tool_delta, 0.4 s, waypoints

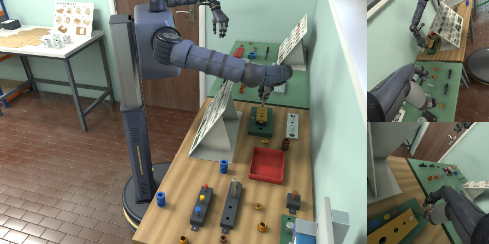R 382 774 1326, -1 100 5, -28 -5 96, 7, tips 15 36 124, 24 58 125, 6 58 125, -10 43 56, -22 41 51. L 188 579 1770, 0 100 0, -45 0 89, 57, tips 15 -11 124, 24 -82 125, 6 -83 126, -10 -40 66, -21 -40 59. Base. Camera 1672, -2 56 83, 100 4 0

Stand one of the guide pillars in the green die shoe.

R500501509503499501493t502516494i498493497m500492496r500500500l501499501 L500500500500500500499t500500500i500500500m500500500r500500500l500500500 B500500500
